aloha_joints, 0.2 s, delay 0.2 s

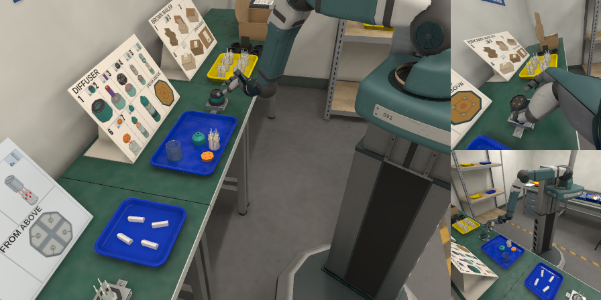R joints 105 85 78 -49 70, -79 -682 86, 38 -76 -52, -89 -45 1, 37, tips 17 11 125, 16 82 125, 7 44 71. Torso joints 833. Base. Camera 746 114 758, -55 -53 -65, -66 75 -5
[1.825, 1.480, 1.365, -0.852, 1.217, 0.39, 0.017, 0.011, 0.125, 0.016, 0.082, 0.125, 0.007, 0.044, 0.071, 0.833, 0.000, 0.000, 0.000]

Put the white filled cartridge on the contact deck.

[1.793, 1.379, 1.638, -0.978, 1.173, 0.31, 0.015, 0.015, 0.125, 0.015, 0.077, 0.125, 0.006, 0.044, 0.073, 0.833, 0.000, 0.000, 0.000]
